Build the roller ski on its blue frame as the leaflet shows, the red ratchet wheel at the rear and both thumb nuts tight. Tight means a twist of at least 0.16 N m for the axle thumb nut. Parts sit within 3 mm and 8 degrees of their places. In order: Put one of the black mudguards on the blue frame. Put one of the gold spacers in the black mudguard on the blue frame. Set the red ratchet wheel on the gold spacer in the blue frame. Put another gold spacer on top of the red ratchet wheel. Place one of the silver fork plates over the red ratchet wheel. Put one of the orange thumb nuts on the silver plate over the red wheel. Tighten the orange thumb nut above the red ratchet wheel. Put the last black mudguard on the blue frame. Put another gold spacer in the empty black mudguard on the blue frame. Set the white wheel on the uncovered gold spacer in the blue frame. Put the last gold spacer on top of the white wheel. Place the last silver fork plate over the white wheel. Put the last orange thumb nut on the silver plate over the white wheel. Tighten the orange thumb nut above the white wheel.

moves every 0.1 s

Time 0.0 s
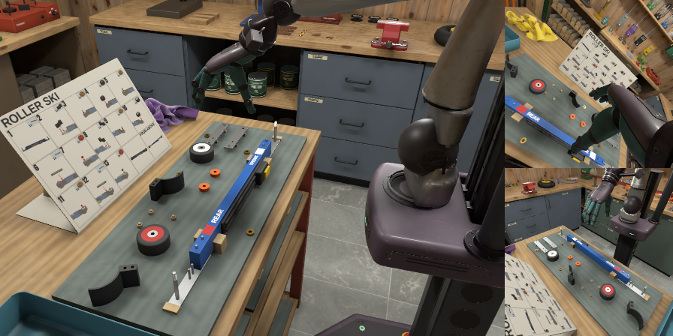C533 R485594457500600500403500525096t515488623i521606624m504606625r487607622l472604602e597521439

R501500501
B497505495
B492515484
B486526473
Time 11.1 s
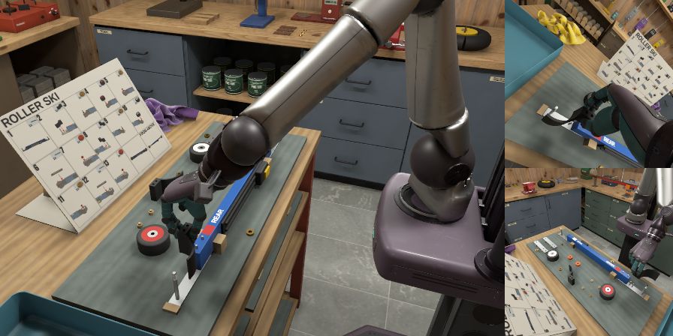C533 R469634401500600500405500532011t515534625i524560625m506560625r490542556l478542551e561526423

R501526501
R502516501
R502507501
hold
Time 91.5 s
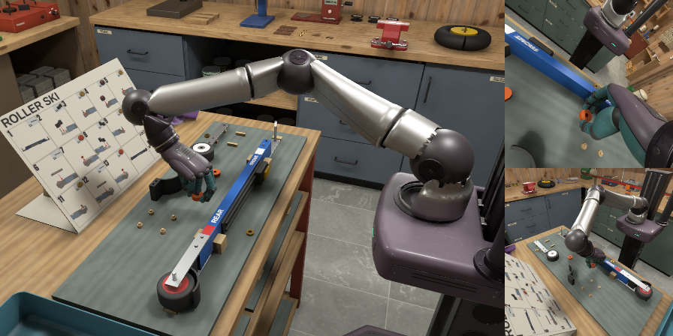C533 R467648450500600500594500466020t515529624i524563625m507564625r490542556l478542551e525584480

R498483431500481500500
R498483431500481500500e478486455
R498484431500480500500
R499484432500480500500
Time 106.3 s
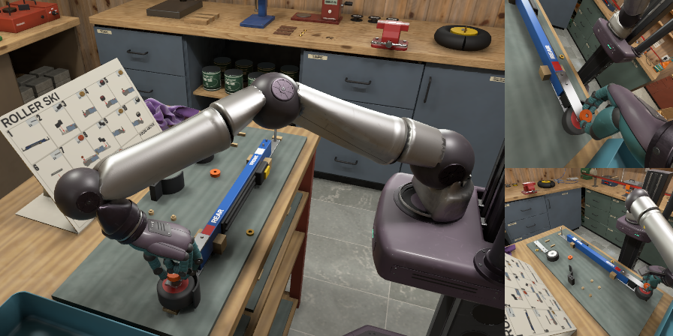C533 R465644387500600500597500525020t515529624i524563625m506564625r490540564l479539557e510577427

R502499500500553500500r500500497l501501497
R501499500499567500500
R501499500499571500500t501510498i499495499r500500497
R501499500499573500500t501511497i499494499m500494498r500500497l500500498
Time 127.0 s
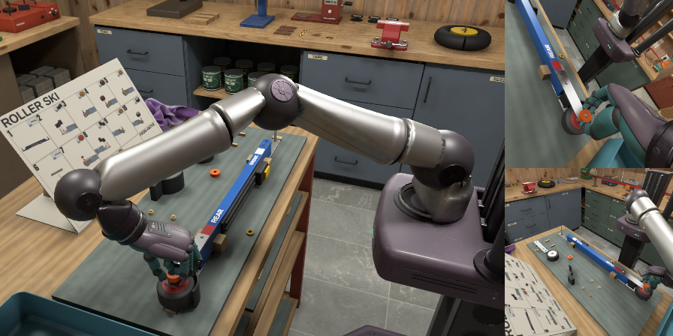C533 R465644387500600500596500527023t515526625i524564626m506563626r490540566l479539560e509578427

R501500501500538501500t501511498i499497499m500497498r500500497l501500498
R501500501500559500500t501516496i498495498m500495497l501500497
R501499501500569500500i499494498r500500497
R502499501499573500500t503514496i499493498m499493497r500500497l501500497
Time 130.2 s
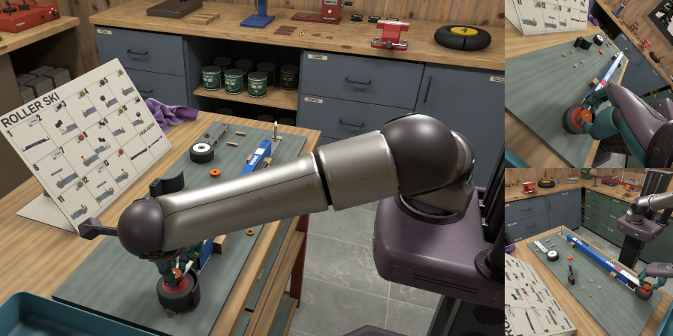C533 R465645387499600500522501597019t514529624i524564625m506563625r490543556l478542551e547568365

R501499501500572499500
R501499501499569499500
R501499501499563499500
R501499501499544499500e472506530
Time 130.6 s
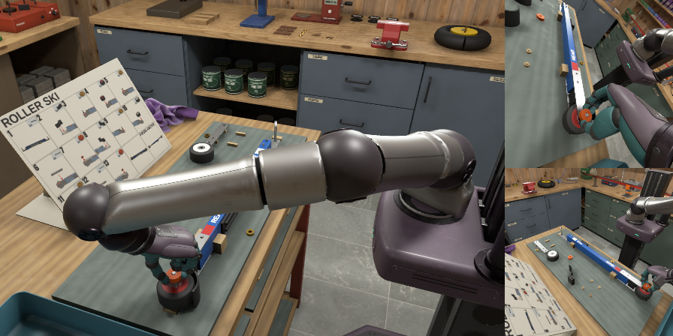C533 R465645387499600500585501553019t514529624i524564625m506563625r490543556l478542551e530577375

R502499501499524499500
hold
hold
hold
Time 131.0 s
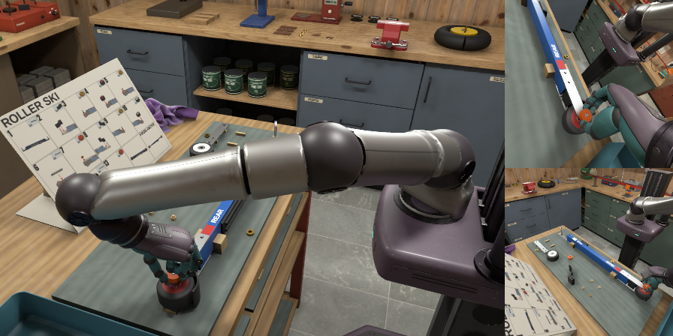C533 R465645387500600500594500534019t515529624i524564625m506562625r490543556l478542551e526577379

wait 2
Rt502507498i499496499m500497499
Rt500501500i500500501m500499500
Rt500498500i500502500m500502500
Rt500496500i500505500m500505500
Rt501495500i500506500m500508500r500499502l500499501
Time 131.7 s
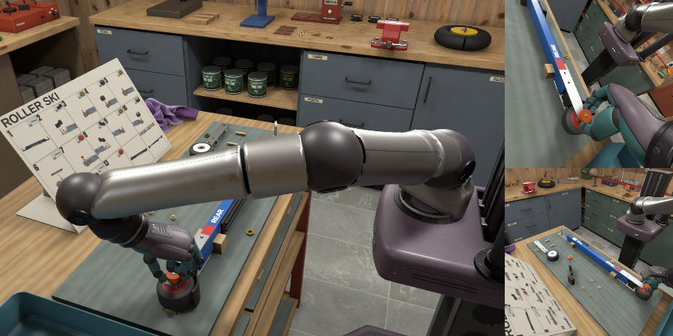C533 R465645387500600499594500534026t514525624i524567625m506566625r490543556l478542551e526577379

Ri500505500r500500504l501498505
Rt501498500r500499504l500499503
Rr500497504l501498505
R501499501500490500500r500497504l500499504
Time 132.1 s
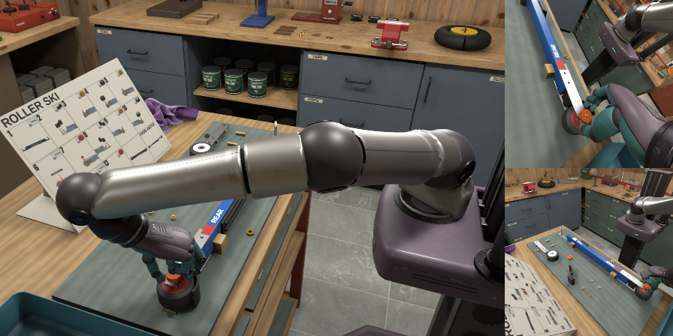C533 R465645387500600499594500534033t515523624i524571625m506571625r490541560l478540555e526577379

R501499501500471500500r500498504
R501499500500452500500r500500502
R502499500501442501500r500500502l501500501
R502498500501438501500l501500501
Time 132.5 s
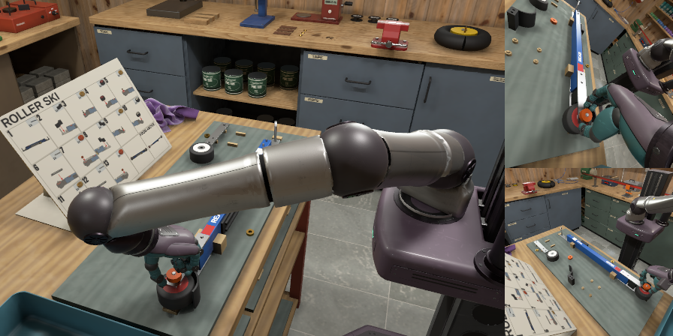C533 R465645387500600499566501575033t515523624i524571625m506571625r490539564l479539559e533574373

R502498501501437501500r500500502
R501498501501436500500r500501501
R501498501501436500500
R501498501501437500500
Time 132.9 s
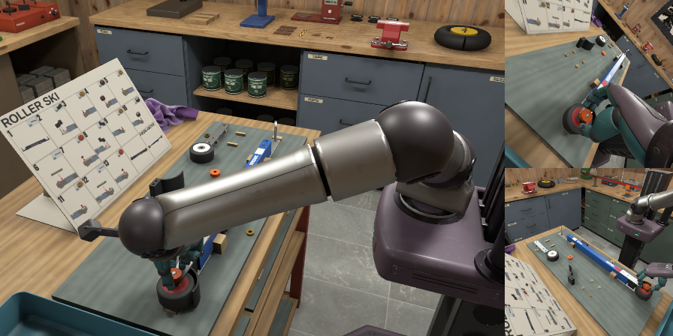C533 R465645387501600499500501600033t515523624i524571625m506571625r490540566l479539559e548563367

R502498501501437501500
R502499500501437501500
R502499500500437501500
R502499499500447501500
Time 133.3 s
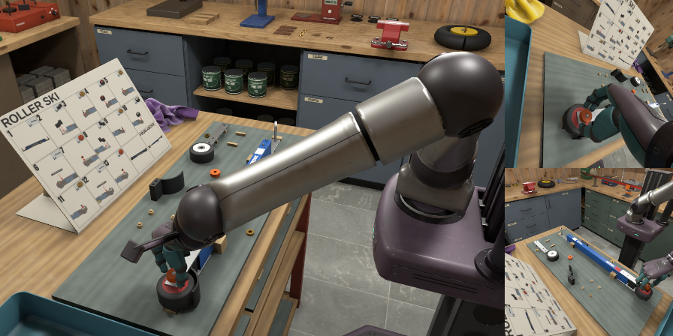C533 R465645388501600500435501576033t515523624i524571625m506571625r490540566l479539559e560550371

R502499500500466501500
hold
hold
hold
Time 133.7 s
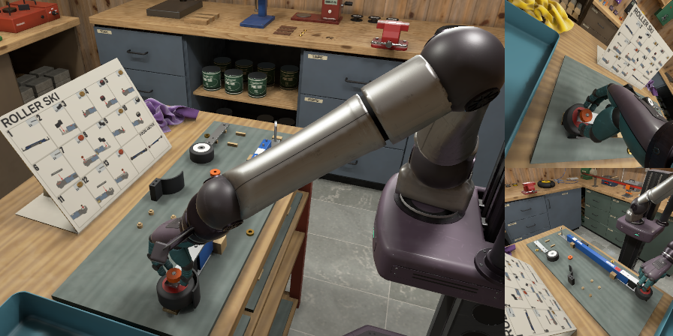C533 R465645387500600500420500560033t515523624i524571625m506571625r490540566l479539559e562544377

hold
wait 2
Rt500504500i500495500m500496500
hold
Rt500504500i500495500m500496500
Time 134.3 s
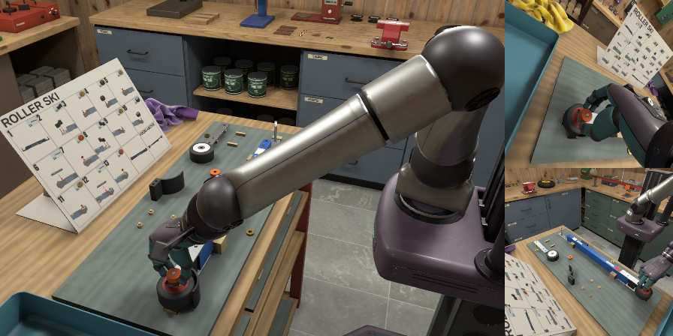C533 R465645387500600500420500561028t515525624i524567625m506568625r490540566l479539559e562544377

Rt500503500i500495500m500495500
Rt500503500i500495500
Rt500503500i500499500m500495500
Rt500505499i499497499m500498499
Rt501518495i498491497m500493497r500500498l500500498
Rt503529489i498485495m500487494r500500497
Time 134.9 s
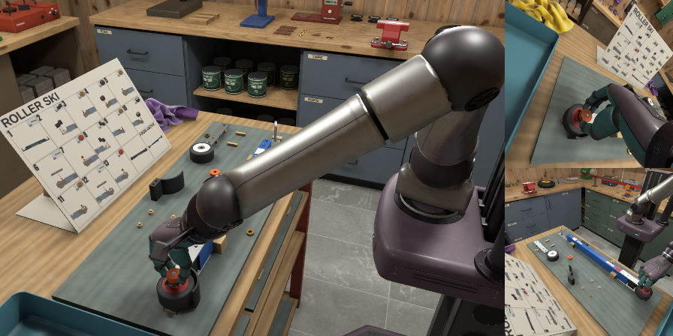C533 R465645387500600500420500561021t515528624i524564625m506564625r490540565l479539559e562544377

Rt503531487i498483494m500485493l501500497
Rt503531487i497482494m499484493r500500497
Rr500500497l501500498
R501499501500501501500l500500498
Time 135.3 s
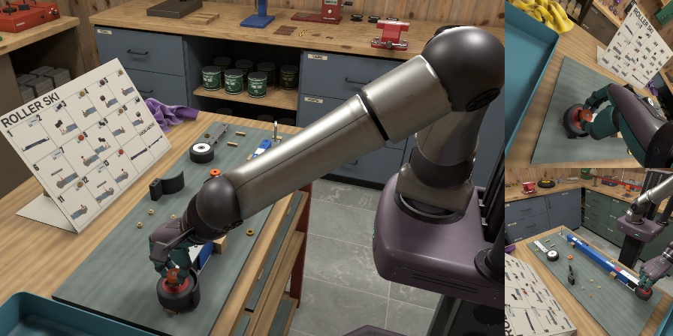C533 R465645387500600500420500561018t516530624i523563625m505564625r491540561l479539556e562544377

R501499501500508500500m500484493r500500497l500500498
R502499501500516500500
R502499501500522500500r500501497l500501498
R502499501500525500500
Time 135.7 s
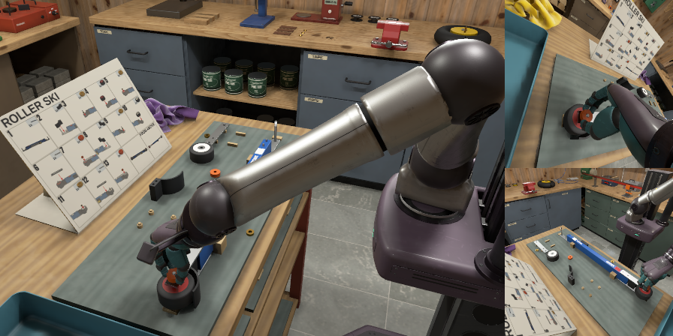C533 R465645387500600500432500573018t514530624i523562625m506564625r491540558l479540553e562547373

R502499501500526500500
R502499501500526500500r499501498l500501498
R502499501500526500500
R502499502500526500500
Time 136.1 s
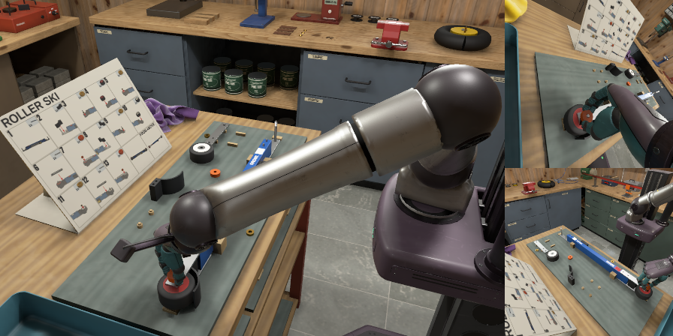C533 R465645387499600500456500590018t511530624i523561625m506564625r490541556l478541551e560552369

R502499501500526499500t508531487i498485494m499483492r500502499
R502499501500526499500
R502499501500526499500t511531487m499482492
R502499502499526500500
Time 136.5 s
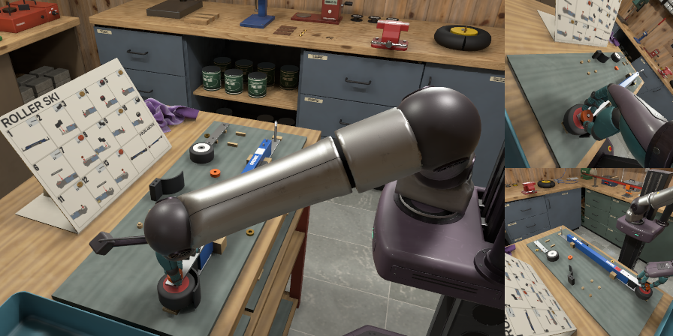C533 R464645387500600500484500599016t508531623i525560625m504564625r490543556l478541551e555558366

R502499502499526500500t514531487
R503499502499526500500
R503499501500526500500
R503499501500525499500t516531487m501483492
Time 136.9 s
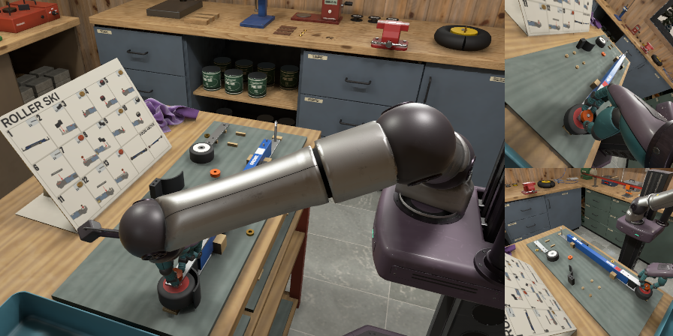C533 R464645387499600500512500599016t508531623i525560625m504564625r490543556l478541551e549564366

R503499501500518499500
hold
R503499501499505500500t518531487
hold
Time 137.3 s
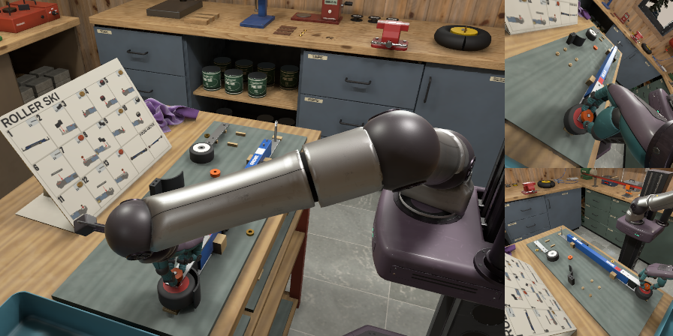C533 R464645387500600500524500597016t508531623i525559625m505564625r490543556l478541551e545566367

Rt519532486m500482491
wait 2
Rt511517495i497493497m500490496
Rt499500500i499500500m499500500
Rt499498500i500502500m499502500
Rt500496500i500504500m499504500
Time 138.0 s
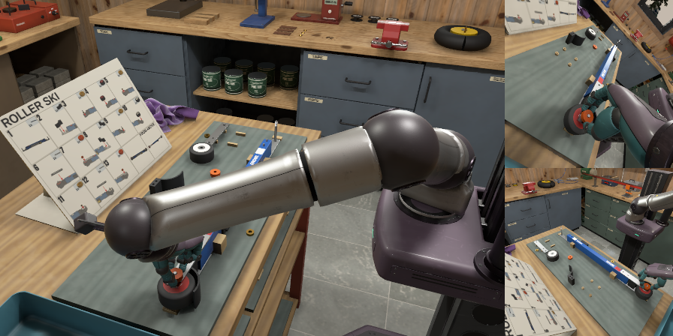C533 R464645387499600500524500597019t507529623i526560625m505566625r490543556l478541551e545566367

Rt503493500i501510500m500507500r500499502l500499501
R502499500t506493500i500510500m501505500r500497503l501497503
Rt505496501i498508500m501502500r500498506l500498505
Rt504499501i498503501m501499500r500499504
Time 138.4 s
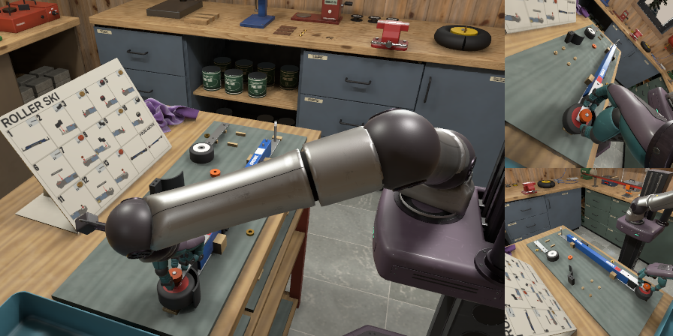C533 R465645387500600500525500597035t513522624i525572625m506572625r490541560l478539555e545566367

R501497501r500500503l500500503
R501492501i499499500r500500502
R500485503500499500500t501501500r500500502l501500502
R499476506500497500500r500500502
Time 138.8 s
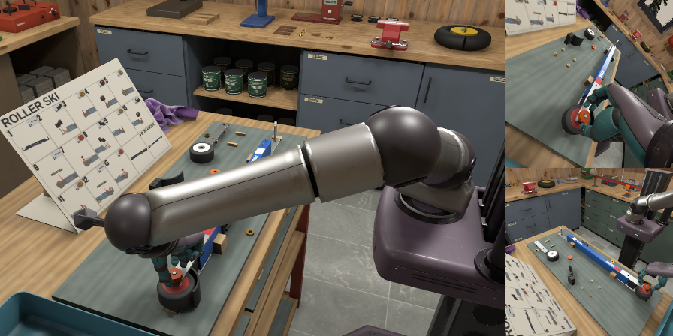C533 R465642388500600500524500597033t514523624i524571625m506571625r490541563l479539557e545565367

R497474514500492500500r500500502l500500502e506488504
R494479524500487500500r500500502l500500502
R491488534500482500500r500500502
R489496541500479500500
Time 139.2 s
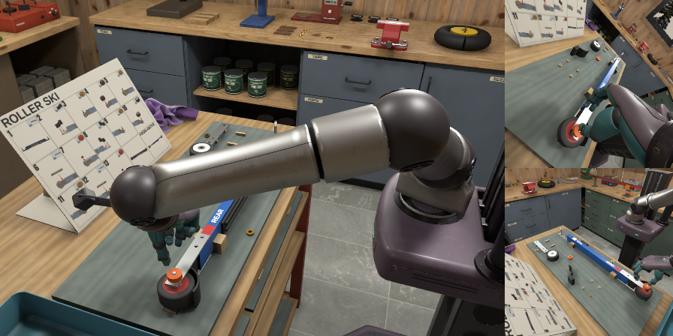C533 R462636395500600499510501600033t515523624i523571625m506571625r490541565l479539559e547561369

R488501545500476500500
R487503546500475500500
R487504546501475501500
R487504546501476501500
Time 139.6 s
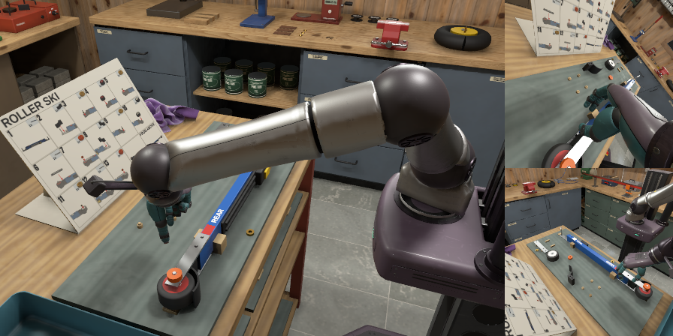C533 R457637410501600500482501598033t515523624i523571625m506571625r490541566l479539560e548555375

R487504546501476501500
R487503547500475501500
R487503547500475501500
R487504546500475501500
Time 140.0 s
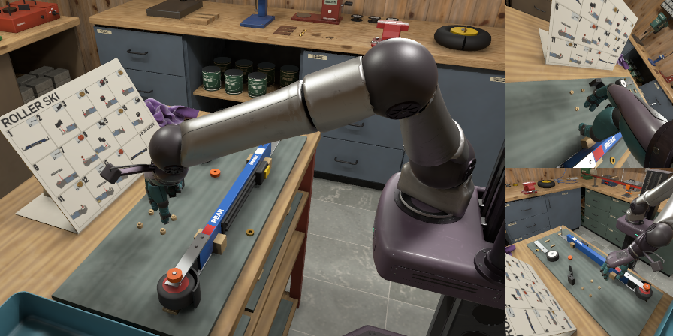C533 R452639426501600500455500589033t515523624i523571625m506571625r490541566l479539560e546549383

R487504546500476501500
R487504546500476501500
R487504547500476500500
R487503546500475500500
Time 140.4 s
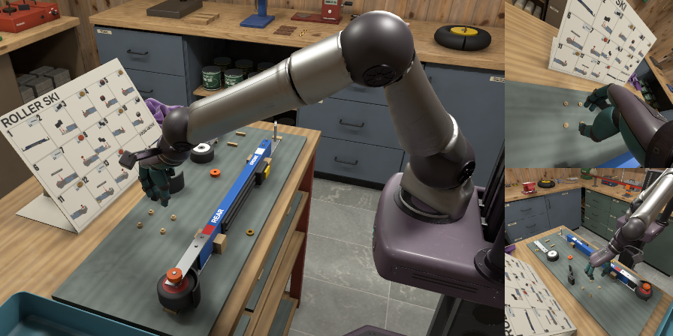C533 R448641441501600500432501573033t515523624i523571625m506571625r490541566l479539560e541544396

R487503546500475501500
R487503546500475501500
R487504546500476501500
R487504546500476501500
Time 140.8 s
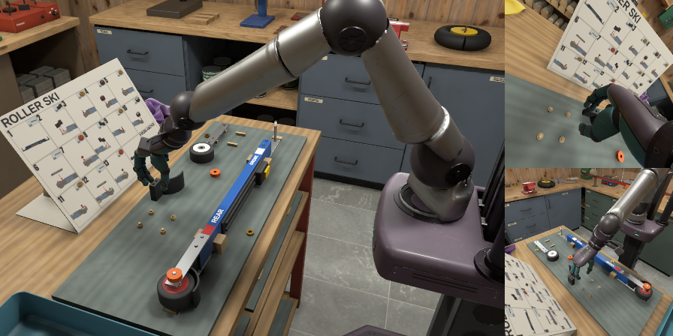C533 R443642455501600501414501551033t515523624i523571625m506571625r490541566l479539560e537541416

R488504542500479501500
R490505535499482501500
R494506524499488501500
R497506514499493501500
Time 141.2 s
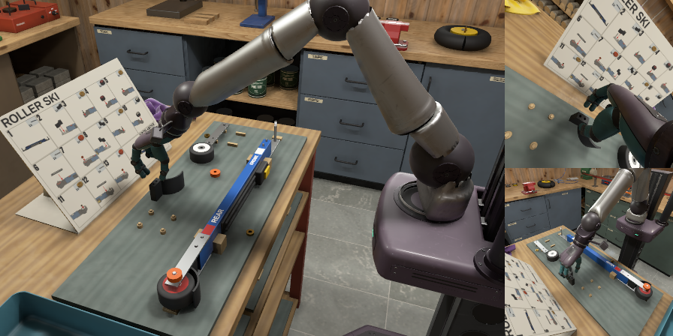C533 R439644466501600500406500534033t515523624i523571625m506571625r490541566l479539560e536541437

R499505506
R501503502
hold
R501500501500500500500
R501499500
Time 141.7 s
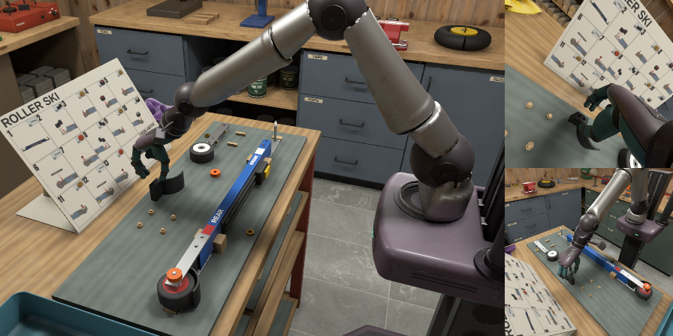C533 R439646467500600500405500532033t515523624i523571625m506571625r490541566l479539560e535542441

hold
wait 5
R501504501
R501509501
R501517501
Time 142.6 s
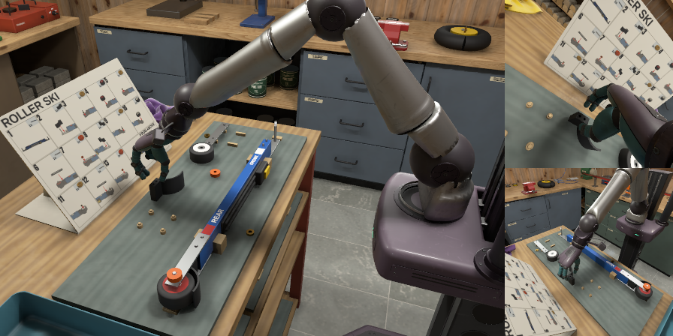C533 R439647467500600500405500532033t515523624i523571625m506571625r490541566l479539560e535543441

R501521501
R502520501
R502514501
R502507500
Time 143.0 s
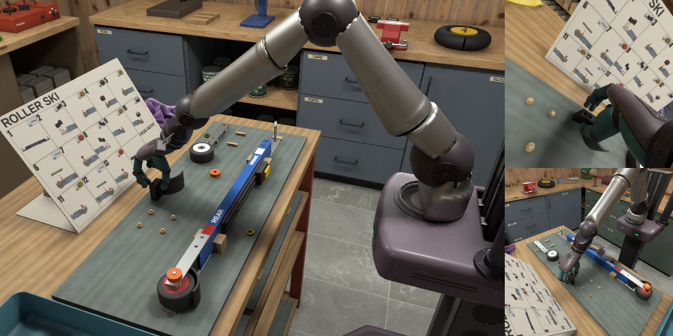C533 R439653467500600500405500532033t515523624i523571625m506571625r490541566l479539560e532545441

R501503500
hold
hold
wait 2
Rt500505500i500496500m500495500
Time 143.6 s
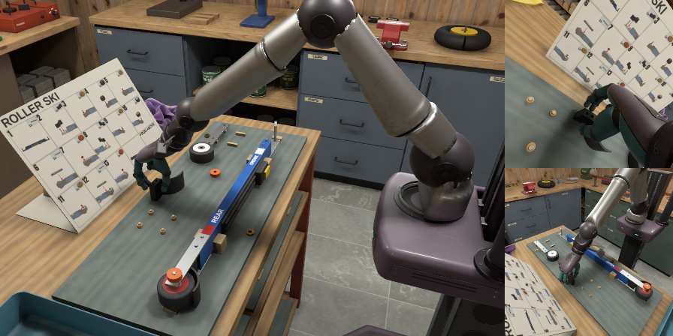C533 R439654467500600500405500532033t515523624i523571625m506571625r490541566l479539560e531546441

hold
Rt500505500m500495500
Rt500505500i500496500m500495500
Rt500504500i500496500m500495500
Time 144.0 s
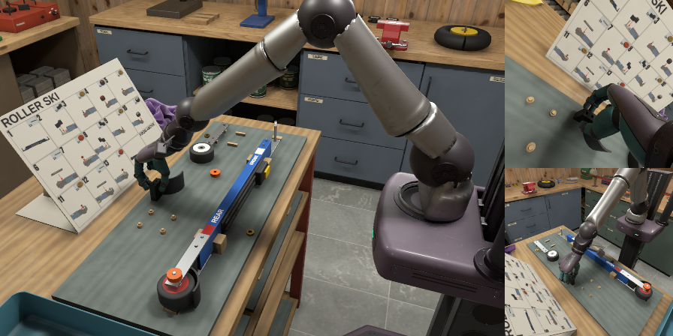C533 R439654467500600500405500532022t515529624i523567625m506565625r490541566l479539560e531546441

Rt500504500i500496500m500495500
Rt500504500i500496500m500495500
Rt500504500i500496500m500495500
Rt500499500i500496501m500499500
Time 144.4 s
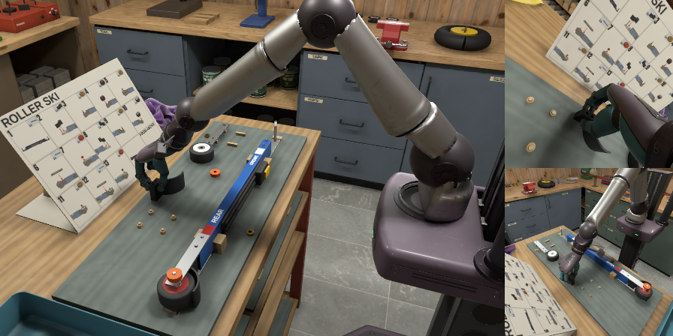C533 R439654467500600500405500532014t515532625i523562625m506560626r490541566l479539560e532546441

Ri500496500m500500499
Rt500505499i500499500m500497499
Rt501512497i500498499m500494498r500500499l500500498
Rt502518495i499497498m499492497r500500497l501500497
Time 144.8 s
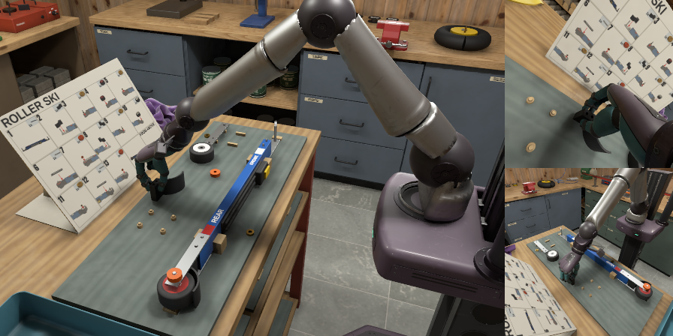C533 R439654467500600500405500532013t515532625i524560626m507559626r490541566l479539559e532546441

Ri499494498m499491497
Ri499493497m499491496r500500497l501501497
Rt501515495r500500497
R501498501l500500498
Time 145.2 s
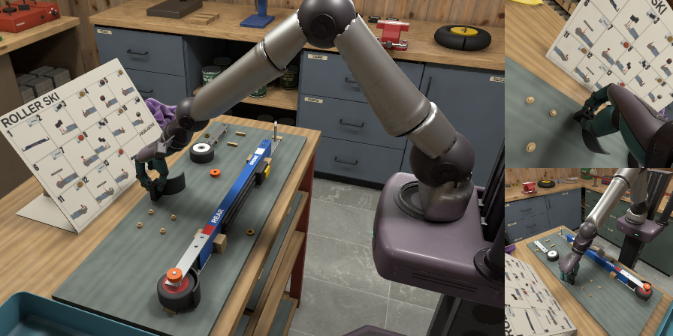C533 R439654467500600500405500532011t516533625i524560625m506559626r490541562l479540555e532546441

R502495501i499494498r500500497l500500498
R503489502
R509481506r500501497l500501498
R516475512
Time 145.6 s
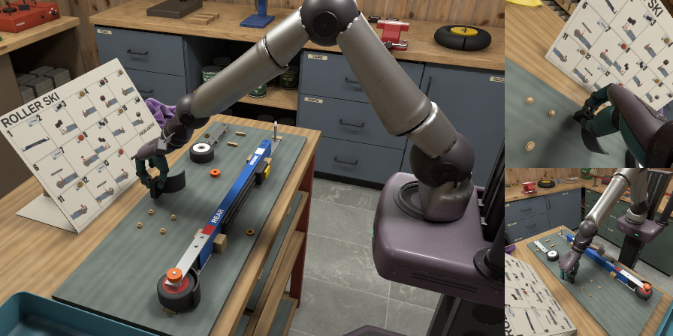C533 R440651468500600500405500532011t516533624i524560625m506559626r490541559l479540553e533544442

R529474523
R541478531t500515495r499501498l500501499
R550481539
R554484542
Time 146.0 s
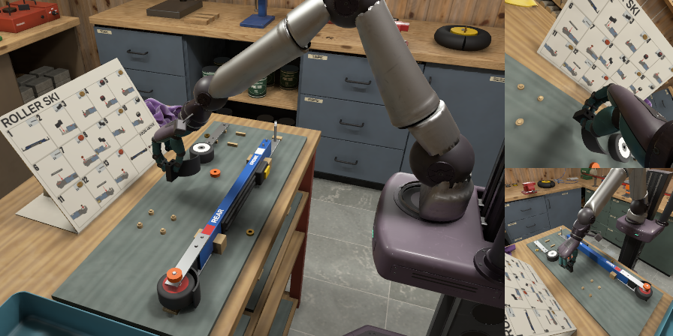C533 R451644477500600500405500532011t515533624i524560625m506559626r490542557l478541552e544537448

R556486543
R556487543
R556486543
R556486543
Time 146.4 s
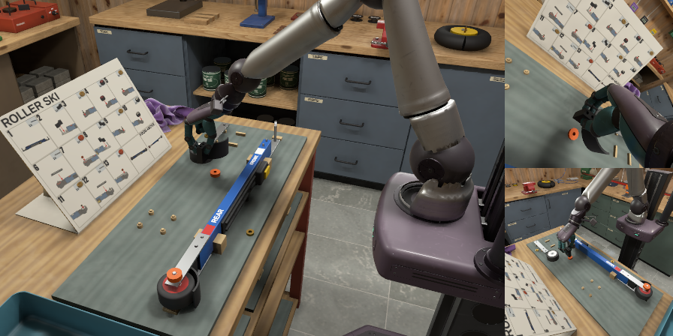C533 R467640489500600500405500532011t515533624i524560625m506559626r490542556l478541552e559532458

R556486543
R557487543
R557487544
R556486544
